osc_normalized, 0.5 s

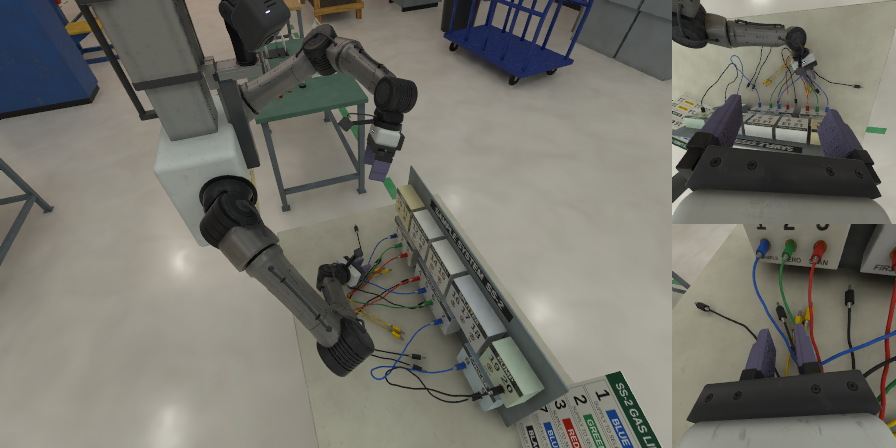R 378 -146 74, 80 38 -47, 43 -90 0, 26. L 401 -165 524, -34 -21 -92, 17 94 -28, 94. Base. Camera 175 -768 1033, 13 66 -74, 96 -26 -6

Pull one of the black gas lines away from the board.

[-0.098, 0.194, -0.185, -0.002, -0.003, 0.095, 0.45, 0.000, 0.000, 0.000, 0.000, 0.000, 0.000, -1.00, 0.000, 0.000, 0.000]
